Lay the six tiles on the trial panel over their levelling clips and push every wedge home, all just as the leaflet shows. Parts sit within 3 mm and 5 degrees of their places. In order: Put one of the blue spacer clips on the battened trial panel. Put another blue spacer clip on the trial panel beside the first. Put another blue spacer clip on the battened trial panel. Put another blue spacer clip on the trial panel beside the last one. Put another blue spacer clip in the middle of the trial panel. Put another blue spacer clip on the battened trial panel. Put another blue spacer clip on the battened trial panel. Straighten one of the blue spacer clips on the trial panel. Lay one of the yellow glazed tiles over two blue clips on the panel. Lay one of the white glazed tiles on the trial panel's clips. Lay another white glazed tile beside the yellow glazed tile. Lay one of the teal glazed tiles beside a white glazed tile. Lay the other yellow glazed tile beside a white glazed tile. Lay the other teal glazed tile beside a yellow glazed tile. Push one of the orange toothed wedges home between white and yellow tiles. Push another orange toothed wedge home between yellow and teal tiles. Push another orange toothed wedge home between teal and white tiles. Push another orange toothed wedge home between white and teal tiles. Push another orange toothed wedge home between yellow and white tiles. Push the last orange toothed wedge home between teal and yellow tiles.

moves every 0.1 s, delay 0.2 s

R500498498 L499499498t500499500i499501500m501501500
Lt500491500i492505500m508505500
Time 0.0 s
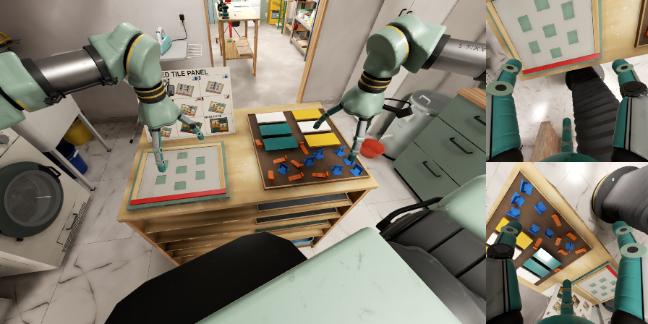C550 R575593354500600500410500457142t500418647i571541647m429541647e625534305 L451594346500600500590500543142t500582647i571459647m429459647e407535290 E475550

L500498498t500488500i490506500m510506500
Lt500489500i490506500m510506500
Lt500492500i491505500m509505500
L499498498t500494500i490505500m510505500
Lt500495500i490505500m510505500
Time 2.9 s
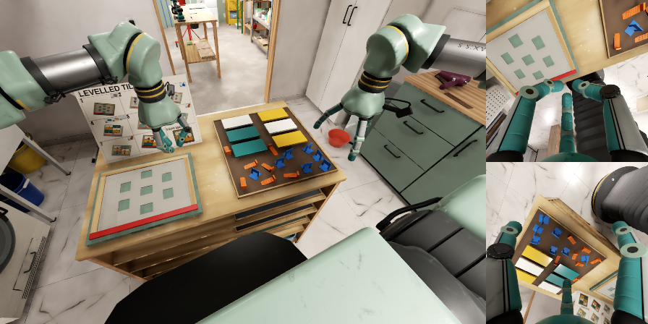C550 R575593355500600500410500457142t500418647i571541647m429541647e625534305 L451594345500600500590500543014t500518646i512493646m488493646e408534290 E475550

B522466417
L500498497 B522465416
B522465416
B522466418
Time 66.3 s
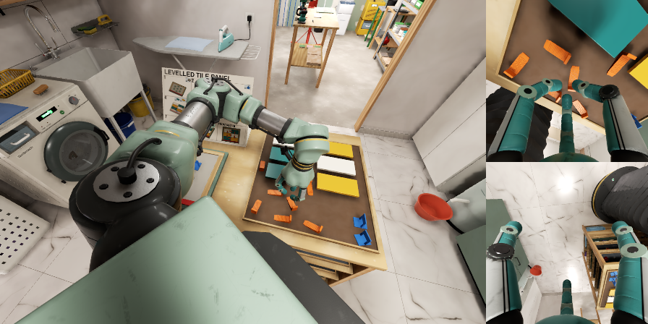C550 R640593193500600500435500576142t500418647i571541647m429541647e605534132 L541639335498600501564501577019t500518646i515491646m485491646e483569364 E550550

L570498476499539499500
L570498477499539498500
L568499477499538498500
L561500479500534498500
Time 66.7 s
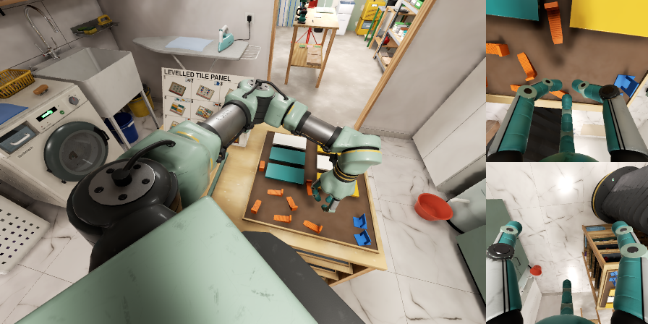C550 R640593193500600500435500576142t500418647i571541647m429541647e605534132 L570639325498600500595502531019t500518646i515491646m485491646e509567356 E550550

L551502482500528498500
L535504488500520499500
L522506493500513499500
L509504497500507499500
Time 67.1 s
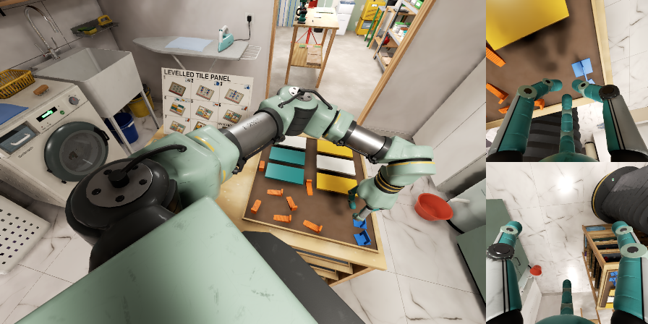C550 R639594193500600500435500576142t500418647i571541647m429541647e604534132 L593639318499600500599501488019t500518646i515491646m485491646e529565342 E550550

L503502499
L499499500
hold
hold
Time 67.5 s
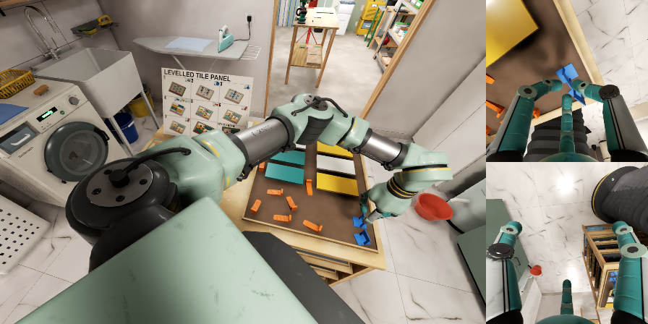C550 R639593194500600500435500576142t500418647i571541647m429541647e604534132 L600641316499600500597501476019t500518646i515491646m485491646e534566337 E550550

hold
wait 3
L497499501
hold
hold
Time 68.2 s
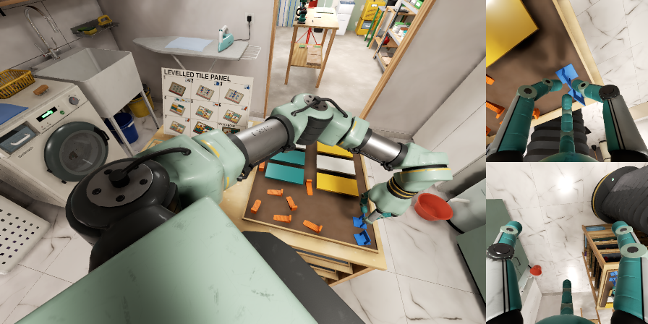C550 R639593194500600500435500576142t500418647i571541647m429541647e605534132 L600641316500600500597500476019t500518646i515491646m485491646e534566337 E550550

hold
L497507501
L496515501t500496500i497502500m503502500
L496519502t500495500i496502500
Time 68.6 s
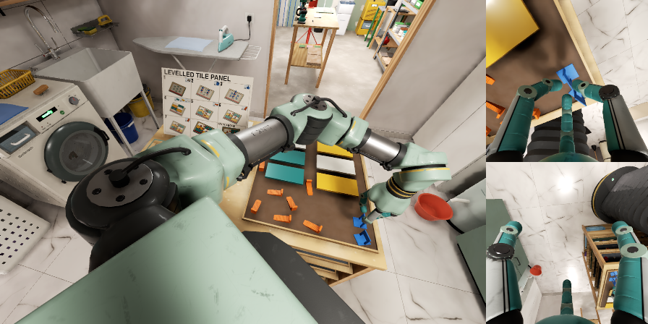C550 R639593194500600500435500576142t500418647i571541647m429541647e605534132 L599642316500600500597500476019t500518646i515491646m485491646e534566338 E550550

L497514501i496502500m503502500
L498508500t500495500i496502500m504502500
Lt500495500i496502500
Lt500495500i496503500m504502500
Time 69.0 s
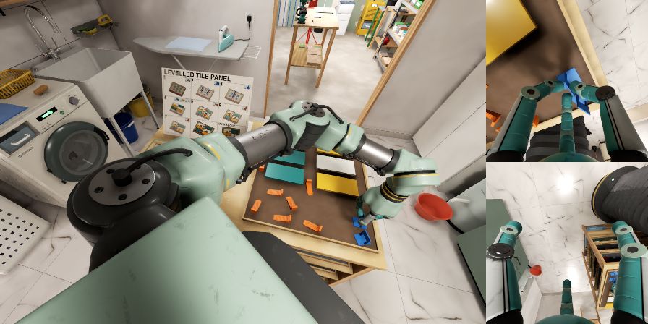C550 R639593194500600500435500576142t500418647i571541647m429541647e605534132 L599647317500600500597500476012t500513646i512493646m487493646e534570337 E550550

Lt500501500i496503500m504502500
Lt500501500i500501500m504503500
L498498501m504503500
L497493501m505503500
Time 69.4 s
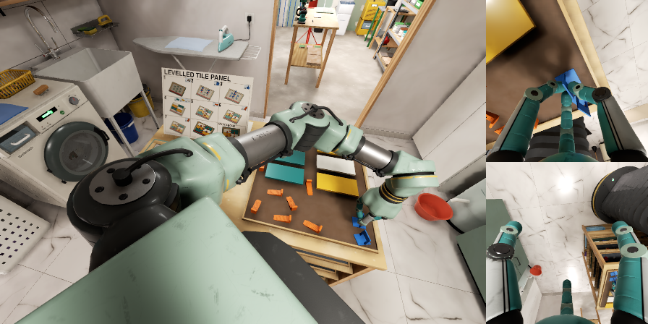C550 R639593194500600500435500576142t500418647i571541647m429541647e605534132 L599648316500600500597500476005t500511647i509495647m491494647e534570337 E550550

L494487502t500497498i496503498m503502498
L485476505t500493496i491505495m506504495
L473467509t500490495i487507493m509506493
L457463514499499500500m509506493
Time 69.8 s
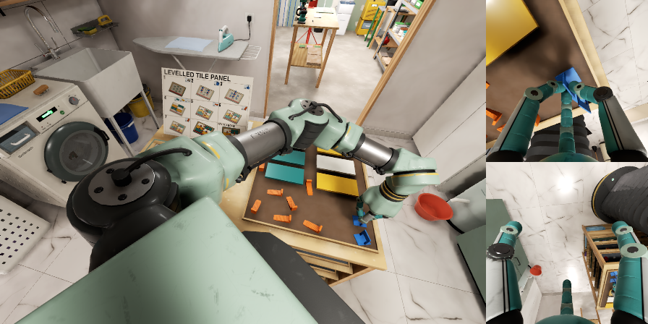C550 R639593194500600500435500576142t500418647i571541647m429541647e605534132 L598647317500600500597500476004t500512647i509495647m494496647e533569338 E550550

L443467518499499501500m509506494
L433477521
L428486522499500502500
L426494522
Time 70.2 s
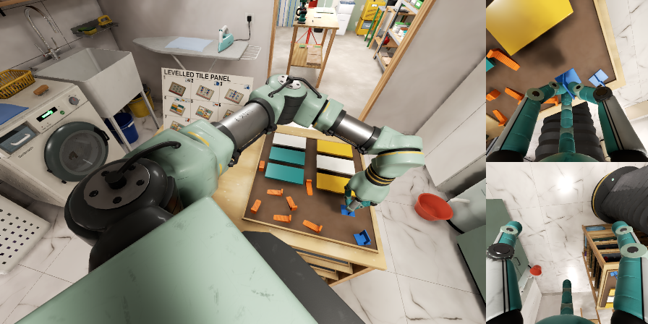C550 R639593194500600500435500576142t500418647i571541647m429541647e605534132 L582634322500600500597500477000t500510646i506496646m494496646e521561349 E550550

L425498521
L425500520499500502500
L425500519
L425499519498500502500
